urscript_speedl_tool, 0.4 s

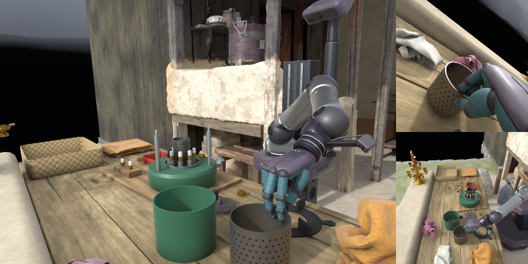R 152 262 493, -27 94 -21, -82 -34 -47, 0, tips 15 41 124, 24 52 126, 6 53 125, -10 43 56, -22 42 51. Base. Camera 347, -1 19 98, 100 4 0

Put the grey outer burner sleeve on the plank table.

speedl(in_tool([0.001, -0.001, -0.001, 0.00, 0.00, 0.00]), a=5)
rq_move(255)
set_thumb([0.000, 0.000, 0.000])
set_index([0.000, 0.000, 0.000])
set_middle([0.000, 0.000, 0.000])
set_ring([0.000, 0.000, 0.000])
set_little([0.000, 0.000, 0.000])
set_base([0.000, 0.000, 0.000])
